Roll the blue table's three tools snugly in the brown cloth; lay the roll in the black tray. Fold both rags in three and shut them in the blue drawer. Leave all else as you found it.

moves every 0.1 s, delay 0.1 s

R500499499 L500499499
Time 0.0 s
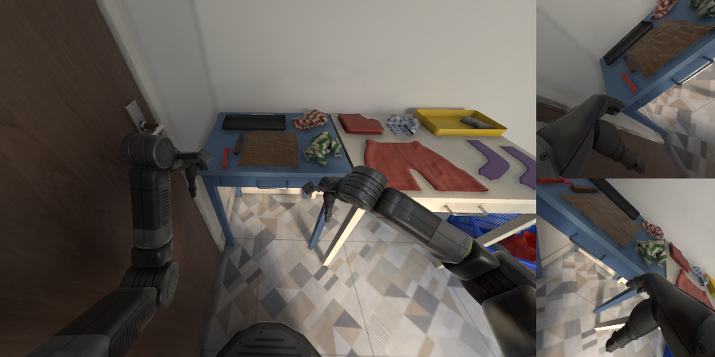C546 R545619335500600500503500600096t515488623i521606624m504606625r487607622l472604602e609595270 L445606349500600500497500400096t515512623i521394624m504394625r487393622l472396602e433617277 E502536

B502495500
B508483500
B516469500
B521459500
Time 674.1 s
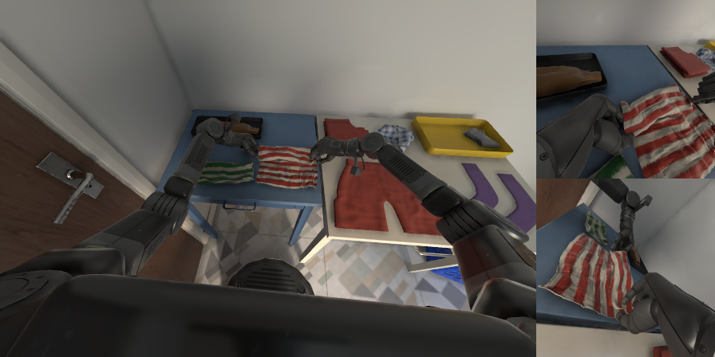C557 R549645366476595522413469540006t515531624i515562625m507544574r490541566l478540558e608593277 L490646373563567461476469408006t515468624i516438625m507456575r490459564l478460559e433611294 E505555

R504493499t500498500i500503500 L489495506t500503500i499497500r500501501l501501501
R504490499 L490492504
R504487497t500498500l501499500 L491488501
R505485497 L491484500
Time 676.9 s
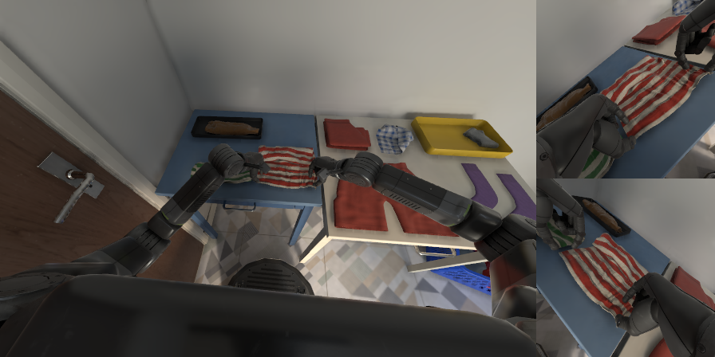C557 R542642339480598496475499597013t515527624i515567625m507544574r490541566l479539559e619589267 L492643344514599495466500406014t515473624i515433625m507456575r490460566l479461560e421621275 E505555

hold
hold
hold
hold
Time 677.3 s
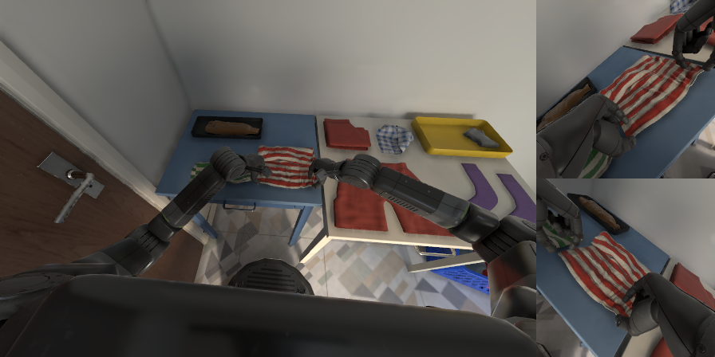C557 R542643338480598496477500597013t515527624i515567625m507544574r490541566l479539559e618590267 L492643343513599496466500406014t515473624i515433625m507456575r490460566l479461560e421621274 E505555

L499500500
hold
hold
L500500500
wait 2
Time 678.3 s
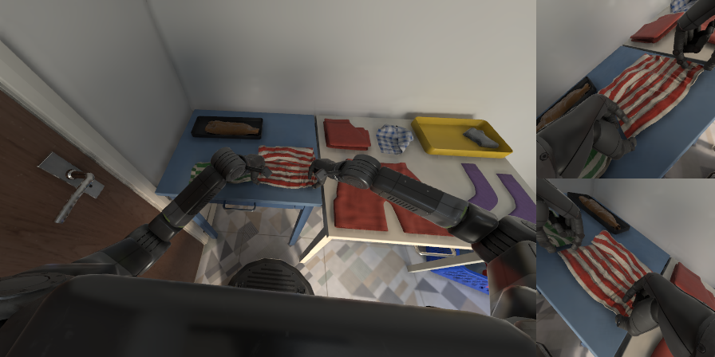C557 R542644338480598495477500597013t515527624i515567625m507544574r490541566l479539559e618590267 L493644344513599496466500406019t515477624i515429625m507456575r490460566l479461560e421621274 E505555

R499506499 L500505500
R499505500499500500500 L500505500
R499505500 L501505500499500500500
R500505500 L501504501
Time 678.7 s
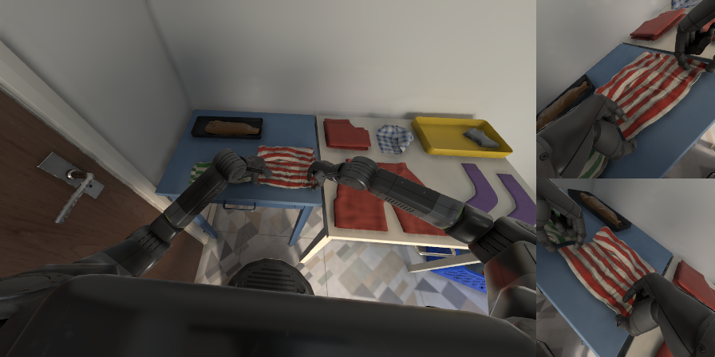C557 R541646338480598494477501597013t515527624i515567625m507544574r490541566l479539559e618591267 L493647344513599495467499406021t515478624i515428625m507456575r490460566l479461560e421621274 E505555

R500504499 L500503501
hold
hold
hold
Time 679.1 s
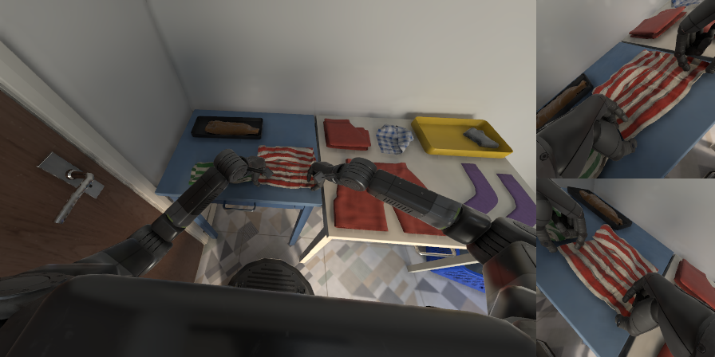C557 R542648338480598494477502597013t515527624i515567625m507544574r490541566l479539559e617591267 L493648344513599494467498406021t515478624i515428625m507456575r490460566l479461560e422622274 E505555

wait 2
R499501500 L500501499
L500502499
R499502499 L500502499
R499501499 L500501499
R499502499 L500502499
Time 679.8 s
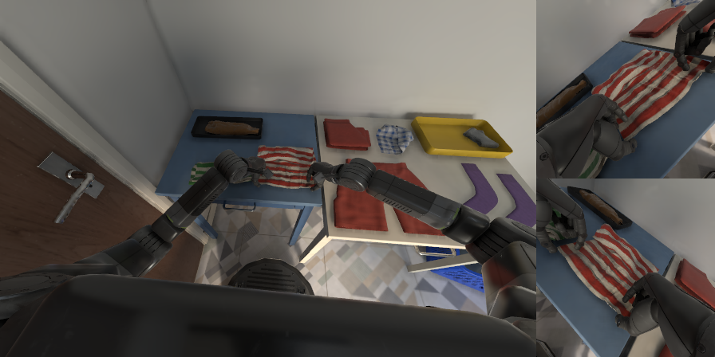C557 R541649338480598494477502597013t515527624i515567625m507544574r490541566l479539559e617592267 L493649344513599494467498406021t515478624i515428625m507456575r490460566l479461560e422622273 E505555

R499502499 L500503499
R499502499t500501500i499499500 Lt500498500i500502500
R499502500t500506499i500497499r500500499 L500502500t501495499i501504499m500500499l500500499
R499502501t501512497i501491498m500500497r500500497l500501498 L500502501t500498500i500501500l500499500
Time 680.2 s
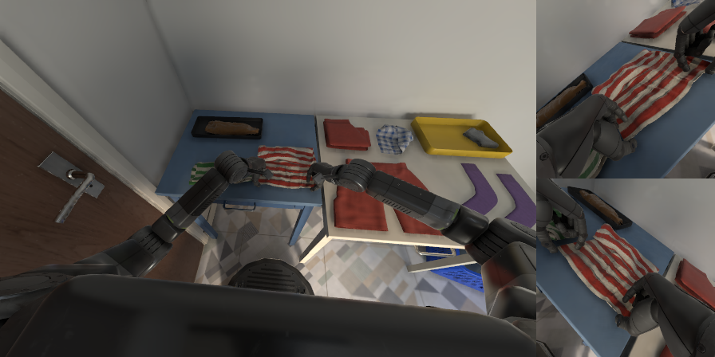C557 R541649338480598494477501597013t515527624i515567625m507544574r490541566l479539559e617592267 L493649344513599495467499406021t515478624i515429625m507456575r490460566l479461560e422622274 E505555

Rt502519494i503483495 L501502502t500497500i500504500
R499501502t503525490i504477491m500500497r500500497l501500497 L501502503t501487497i501513497m500500497r500499498l500499498
R499500502t502520492i503481492m500500497r500500497l501501498 Lt500498501i500501501m500500501r500500501l500501500
R499500502t501510497i501491497m500500497r500500497l501501498 L500501502t500497500i500503500m500500501r500500501l500501500
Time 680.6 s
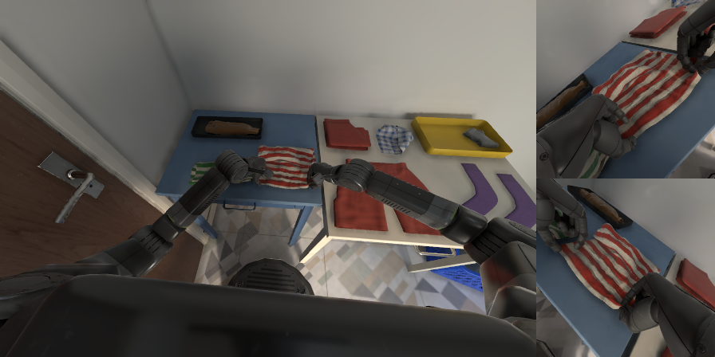C557 R541650339480598494477502597000t516541621i517554622m507544571r490540563l479539557e616592267 L494649345513599494467499406010t515471623i516435624m507456573r490460565l479460559e423622274 E505555

R499500502t501505499i501496499m500500497r500500497l500500498 L500501502t501485496i502514496m500500499r500500498l500500499
R499501502t501508498i501492498m500500497r500500497l500500498 L501502503t504470488i505527488m500500497l501500497
R499502502t501513495i502487495m500500497l500500498 L501501503t503471487i505527487m500500497r500500497l501499497
R499502501t502517493i503484493m500500497r500501497l500501498 L501500503t503475488m500500497r500500497l501499497
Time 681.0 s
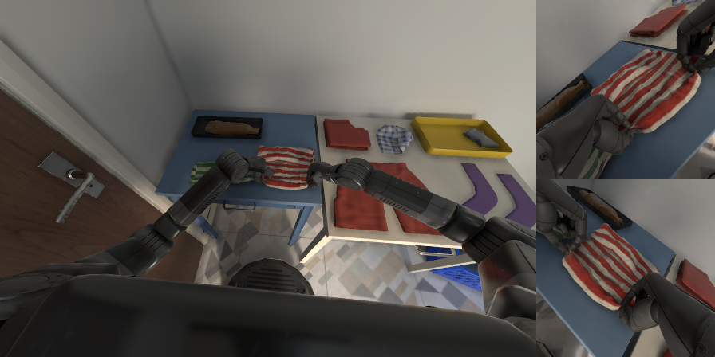C557 R541649340480598494477501597000t516541622i517555623m507544567r490540560l479540554e616592268 L494649346513599494467498406000t516461621i517446622m507456572r490460564l479461558e423622275 E505555

R499502501t503521490i504480490m500500497l500501498 L501501503i505524488m500500497r500500497
R499502502t503524488i504477488m500501498 L501502503t503473487i505525487m500500497r500500497l500500498
R499502502t503527486i505474486m500501498r500501499l500501499 L501501503t503472486i505526486m500500497r500500497l500500498
R499502502499500499500 L500502503t503471486m500500497l500500498
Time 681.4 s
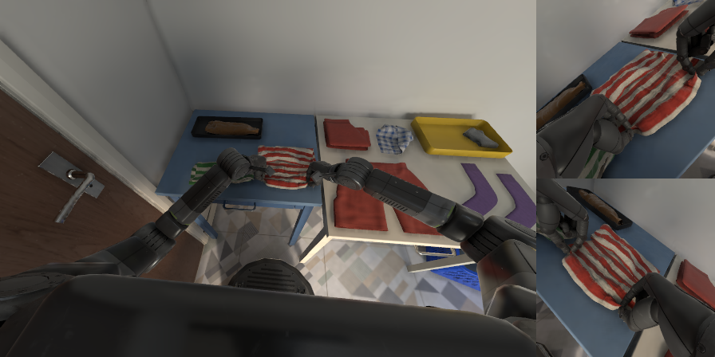C557 R540649341480598494477501597000t516542622i517554623m507544564r490541557l478541552e616593269 L494649347513599494467499406000t516461622i517447623m507456568r490460560l479460554e424621276 E505555

R500502502t503528486i505474485r499501499 L500502503i505527485m500500497r500499498l500499498
R500502502r499501499 L500502502t503470485m500500497
Ri506473485 L500502502m500499498r499499498l500499499
Rt504528485 L500502501t503469484i505528484r499499499l500499499
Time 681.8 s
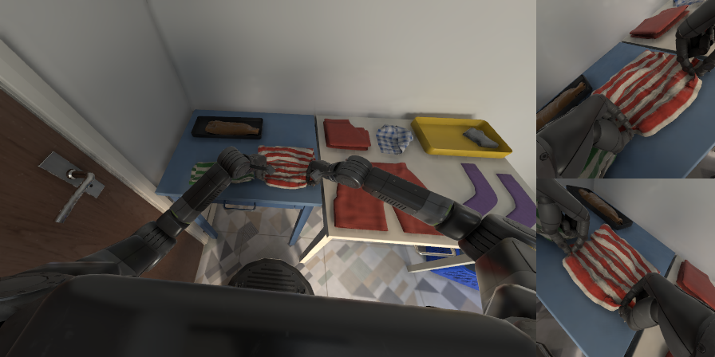C557 R540649341480598493477502597000t516543622i517554623m507545562r490542556l478542551e615593269 L495649348513599494467499406000t517461623i517447623m507456564r491459558l479459552e424621276 E505555

hold
Lr500498499
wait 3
R501497501 L499498501
R502492502499500500500 L498494502499500501500
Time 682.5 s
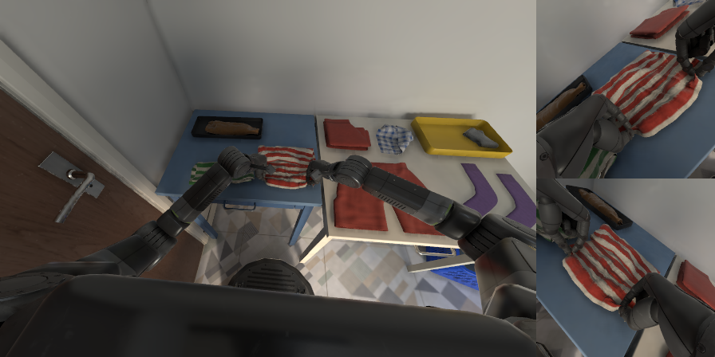C557 R540649341480598493477502597000t516542622i517553623m507545562r490543556l478542551e615593269 L495649349513599494467499406000t517461623i517447624m507455563r490457556l478458551e425621277 E505555

R503488504i506473484 L497490503
R502486504499500500500t502522490i504478489r500501499 L497488502i506529483
R502486503t501515494i502486494m500501499l500500499 L497487502499500500500t503468484
R502485503499500499500t501511496i502489496 L498487502
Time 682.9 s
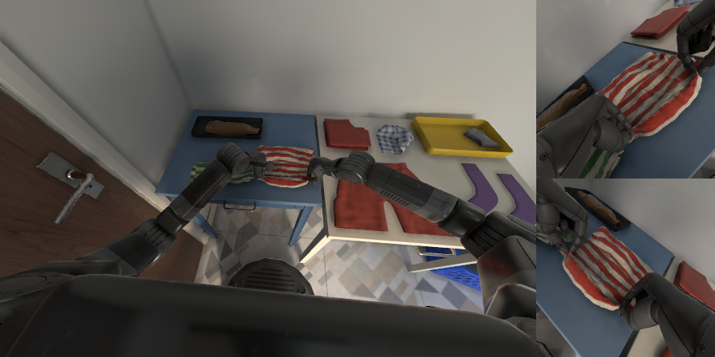C557 R541646342480598492477503597000t516543622i517554623m507545562r490543556l478542551e615591270 L494646349512599493467497406000t516461623i517447624m507455563r490457556l478458551e424620278 E505555

R502486506498500499500 L499488505498500501500
R502486509497500499500m500499501 L500488508497500501500
R501486511497500499500l501500501 L499488510497500501500i506530483
R501486511497500499500 L499488509497500501500
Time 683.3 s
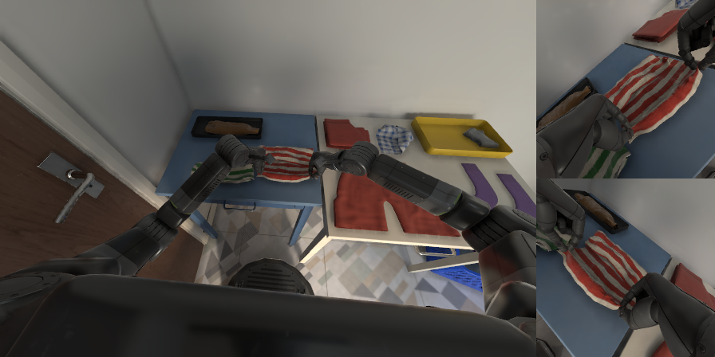C557 R542641345481598490477506597000t516542623i517554624m507546562r490543555l478542550e615588273 L494642351511599490467495406000t516460623i517447624m507455563r490457556l478458551e426618282 E505555

R501486511497500499500 L499488508497500501500t504468483
R502486511497500499500 L500487509497500501500i506530482
R502488514497500499500 L500490512497500501500t503467482
R501491516497500500500 L501492514497500501500
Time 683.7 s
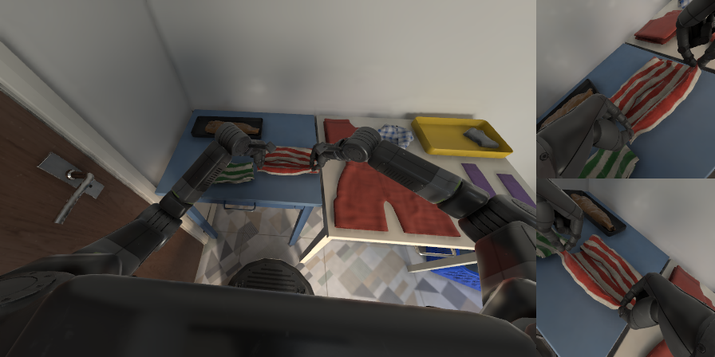C557 R543636349482597486477510597000t516542623i517554624m507545562r490543555l478542551e614586277 L494638355510599486467490406000t516461623i517447624m507455563r490457556l478458551e428615287 E505555

R501493518497500499500 L501493516497500501500
R501493518497500499500 L501494516497500501500
R500493518497500499500 L500494516497500501500
R501494518497500499500 L500494515497500501500
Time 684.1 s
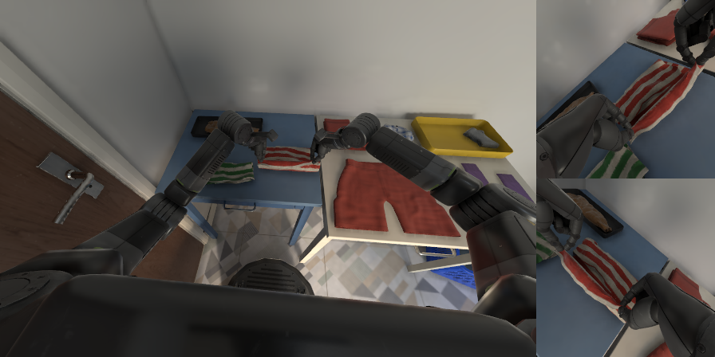C557 R544633356483597481477515596000t516542623i517554624m507545562r490543555l478542551e610584282 L494635360508598482467485407000t516461623i517447624m507455563r490457556l478458551e431611293 E505555

R501497517497500499500 L501496514497500501500
R501500516497500499500 L501500513497500501500
R500503515497500499500 L500503514497500501500
R501503515497500499500 L500503514497500501500
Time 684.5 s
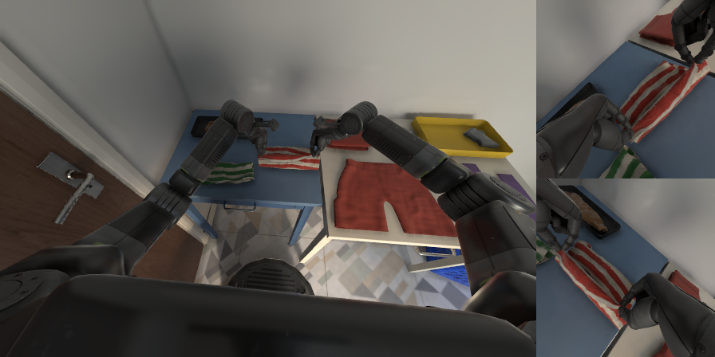C557 R544632363484596477477519595000t516542623i517554624m507545562r490543555l478542551e605582287 L495634366507597477467481408000t516461624i517447624m507455563r490457556l478458551e435607298 E505555

R501503515497500499500 L501503513497500502500
R501503515497500499500 L501502513498500502500
R500506513497500499500t501514495i502486494 L501504511498500501500
R500507512498500499500t501512496i502488495 L500505510498500500500
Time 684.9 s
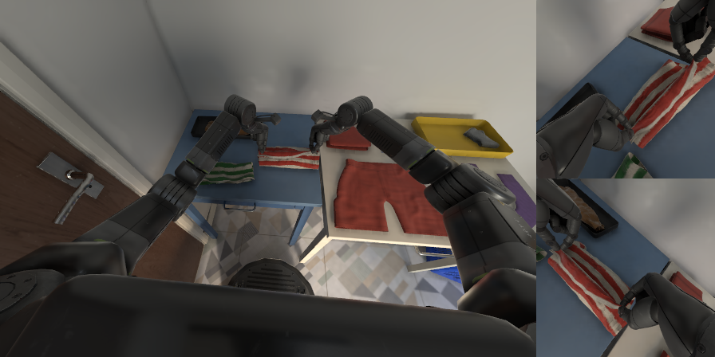C557 R545634369485595472477524594000t516542623i517554624m507545562r490543555l478542551e599582292 L495636372505596473467476409000t516461624i517447624m507455563r490457556l478458551e439603301 E505555

R501509510498500499500 L500506509498500501500
R501509510498500499500i501487495 L500505509498500501500
R500509510498500499500 L500506509498500501500
R500508509498500499500 L500505509498499500500
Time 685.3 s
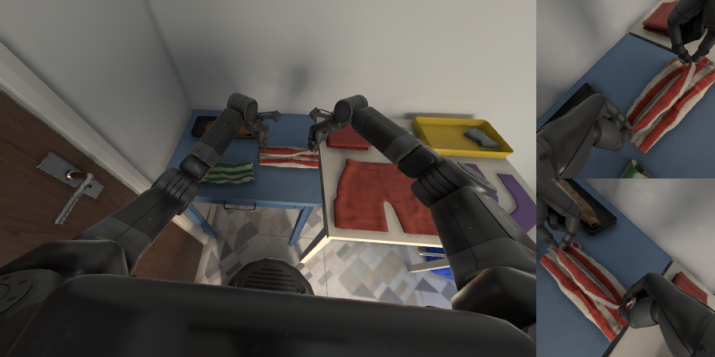C557 R545637373486594469477528593000t516543623i518555625m507545563r490543555l478542551e593582295 L496638376503595470468473409000t516461624i517447624m507455563r490457556l478458551e443600304 E505555

R500505505t501512495 L500504505
hold
L499499499
R500498499
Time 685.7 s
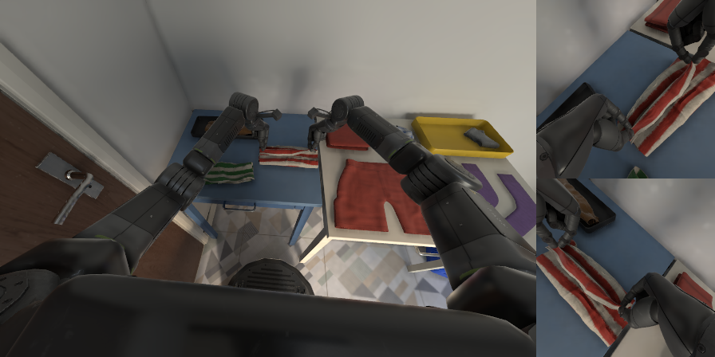C557 R545640376487593467477530593000t515542623i516555625m507545563r490543555l478542551e589582297 L496640378504595468468471410000t516461624i517448624m507455563r490457556l478458551e445598305 E505555

hold
hold
hold
R500500501500501500500 L499500502500501501500
R500501503r500500501 L499500504t503467483
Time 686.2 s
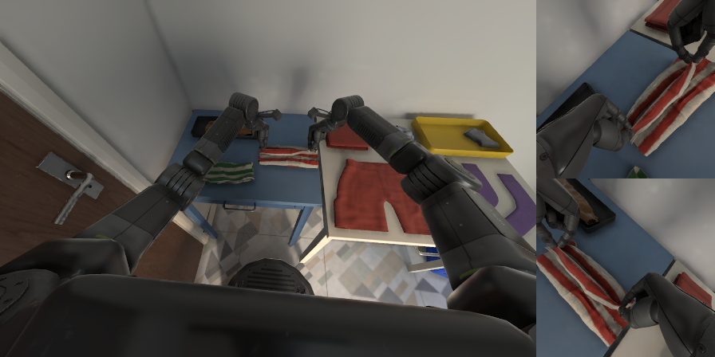C557 R545640376487593467477529593000t515542623i516555625m507545563r490543555l478542551e589582297 L496640378504595468468471410000t516461624i517448624m507455563r490457556l478458551e445598305 E505555

R499501504t501505498i501494497m500500502r500499502l500499501 L500500504t502478490i504519490m500500502r500501502l500501501
R499500503t500491501i500507500m499499507r500498506l501498505 L500500502t499500498i500499498m500503504r500501504l501501503
R499500502t500481501i499515501r500499506l501498507 L501500502t499515501i499483501m499501506r500503507l501503506
R499499502t500480501i499516501m500499508r500499504 L501499502t498518501i498480502m499500505r500502507l501502507
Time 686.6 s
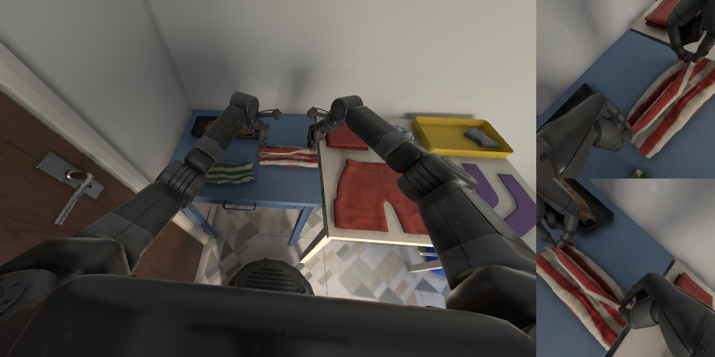C557 R545641377486593467478530593000t515541623i516556624m507544565r490542558l478541553e587582298 L496641380503595468468470410000t516461623i517447624m507456565r490458558l478459552e446597306 E505555

R498499502t500488501i499510501r500500502l500499504 L501499502t499516501m500500503r500501505
R498499502r500500502l500500502 L501499502t500506500i499495500m500500502l500500502
R498499502m500500502r500500502l500500501 L501500502m500500502r500500502l500500501
R499499502r500500502 L501499502i500501500m500500502r500500501
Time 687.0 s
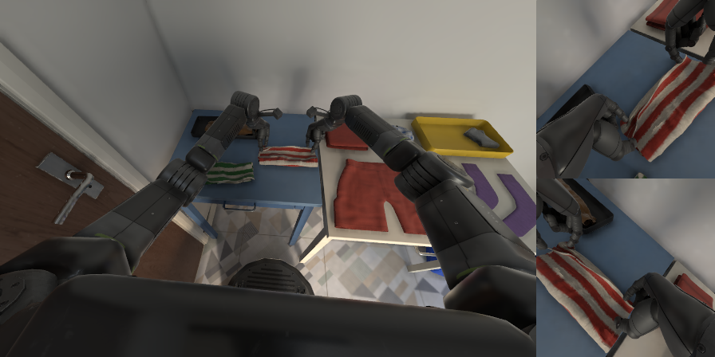C557 R545641379486593467478530593020t515522625i515572626m507543573r490541563l479539559e586581299 L496641381503595468468470410021t515478624i515428625m506457571r490460565l479461559e447596307 E505555

R499499502 L500499502m500500502
R499500502r500499501 L500499501m500500502
Rr500499501
L500499500
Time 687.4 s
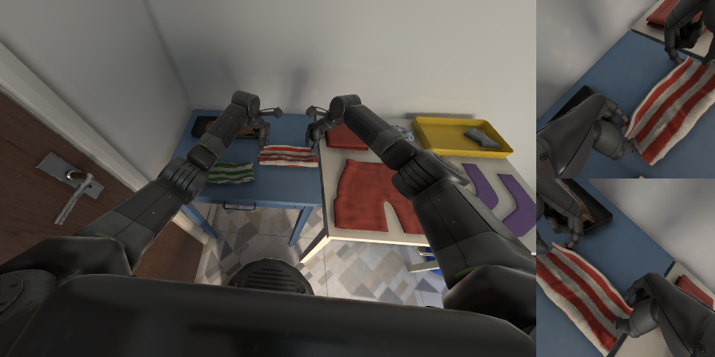C557 R544641380486593467478530593020t515522625i515572626m507543574r490541565l478539559e584581300 L496641382503595468468470410021t515478624i515428625m506457573r490460566l479461560e448595308 E505555

Lm500499501
hold
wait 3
L500498498
hold
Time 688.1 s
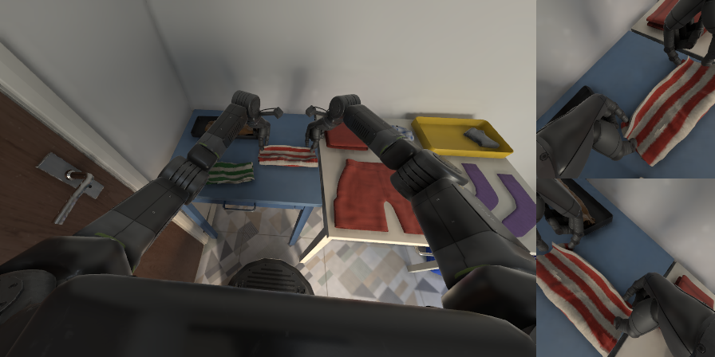C557 R544641380486593467478530593020t515522625i515572626m507543574r490540566l478539559e584581300 L497641382503595468468470410021t515478624i515428625m506456574r490460566l479461560e448595308 E505555

hold
hold
R501489498 L498489498
R501479497e509490501 L496480498500500499500
R502472497 L495473498
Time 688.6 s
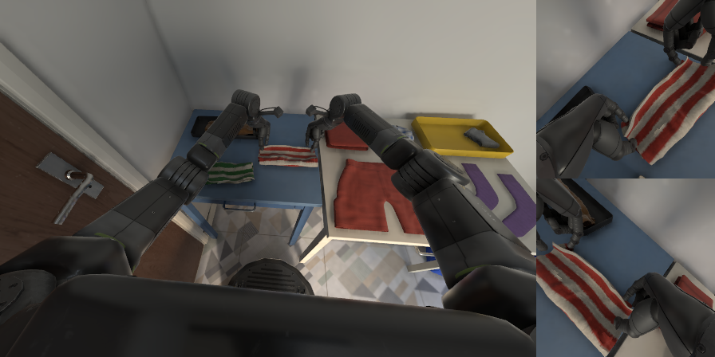C557 R545639380486593467478530593020t515522625i515572626m507543574r490540566l478539559e584581300 L496639382503595468468470410021t515478624i515428625m506456574r490460566l479461560e448595308 E505555

R502474497501500500500t500498500i500502500 L494475496501499499500t500503500i500497500
R498477496503501500500t500497500 L493476489505498499500
R495481494505503500500i500502500 L489479480510497498500
R492484491506505500500 L486480473514497497500
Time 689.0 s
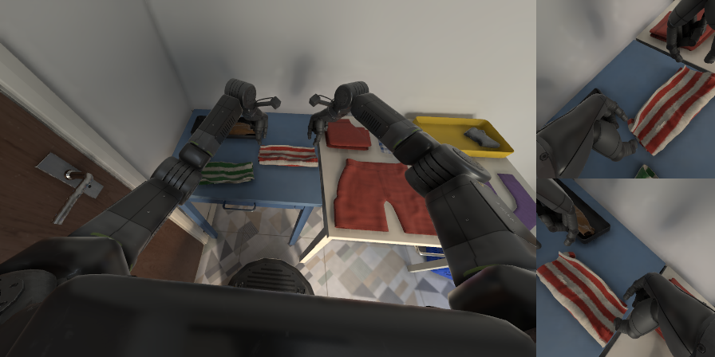C557 R544630379486594470479527594023t515520625i515574626m507543574r490540566l478539559e589577299 L494629379505596472469475408024t515480624i515426625m506456574r490460566l479461560e444595307 E505555

R491485491506505501500 L485480472514496497500
R491484492506505501500 L486480472514496497500
R492485493505505500500 L488482473514496498500
R493489494505505500500 L487490470515496498500
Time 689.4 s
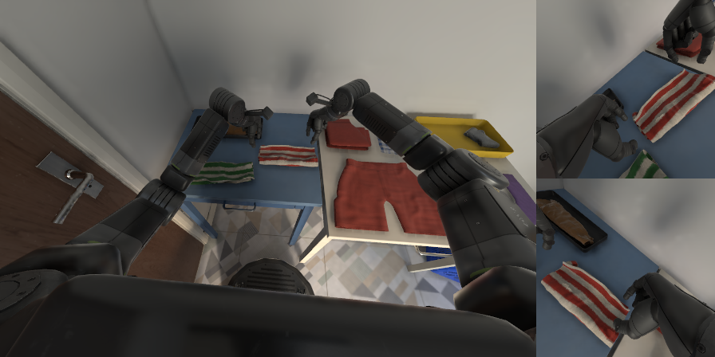C557 R541624376484596479485519597024t515519625i515574626m507543574r490540566l478539559e595577297 L489622370509599492473495404025t515481624i515426625m506456574r490460566l479461560e432606298 E505555

R492492495504505499500 L487496466515496499500
R492494496504505499500 L485501462515496499500e470520461
R492493496504505499500 L486501462516496499500e471517460
R493494496504505499500 L486502463516496499500
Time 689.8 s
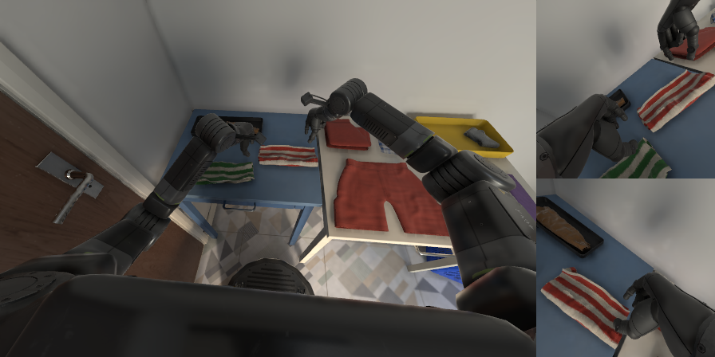C557 R538621375483598485492513599024t515519625i515574626m507543574r490540566l478539559e597577296 L483621358511598514479516403025t515481624i515426625m506456574r490460566l479461560e421614285 E505555

R493495495504505499500 L487502462516496499500
R493495496504505499500 L487502463515496500500
R493495496504504499500 L488502465514496500500
R495496497 L492501477510497500500
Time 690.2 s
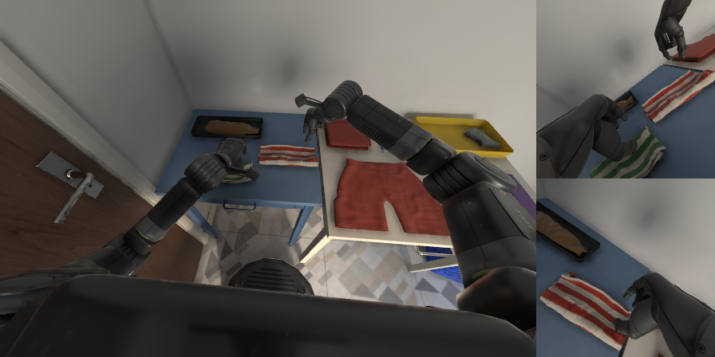C557 R536619374484598492500508600024t515519625i515574626m507543574r490540566l478539559e598577295 L478621344510593535485536408025t515481624i515425625m506456574r490460566l479461560e411620268 E505555

R497497498501501500500 L496500490
hold
hold
hold
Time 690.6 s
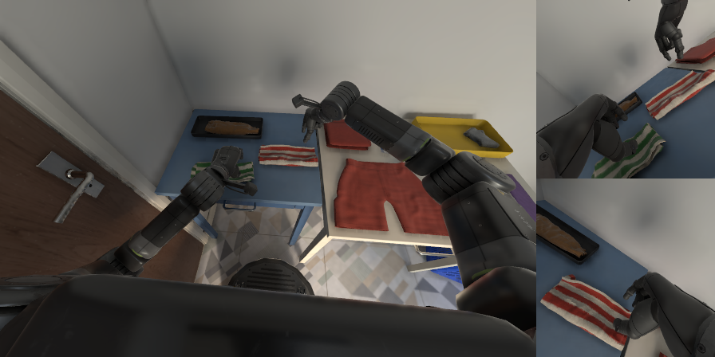C557 R535619374484599494501507600024t515519625i515574626m507543574r490540566l478539559e597577296 L477622341510591541487542410025t515481624i515425625m506456574r490460566l479461560e408621259 E505555

hold
B499500500
B490500500
B475500500
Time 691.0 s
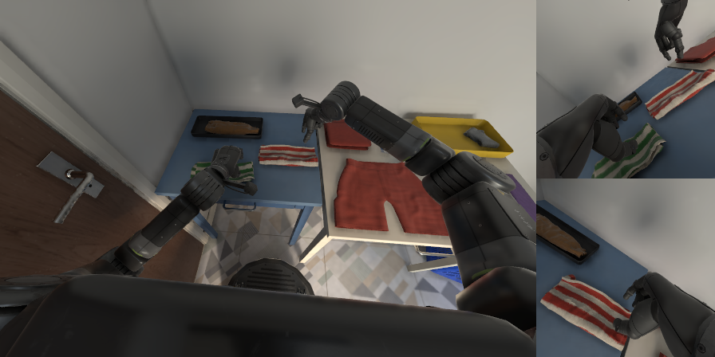C557 R535619374484599494501507600024t515519625i515574626m507543574r490540566l478539559e597577295 L477622341510591541487542410025t515481624i515425625m506456574r490460566l479461560e408621259 E505555

B460499499
L500496493 B452499499
B454499499
B465500500
